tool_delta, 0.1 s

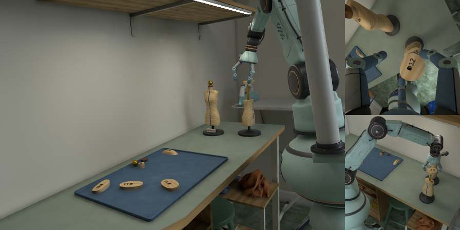R 379 115 1448, -25 97 6, 94 25 -24, 81, tips 0 -46 146, 44 24 146, -44 24 147. Base. Camera 419, -2 19 98, 100 9 0

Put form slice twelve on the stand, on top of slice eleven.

R500503510499500500513t500492501i504506501m496506500 B500500500
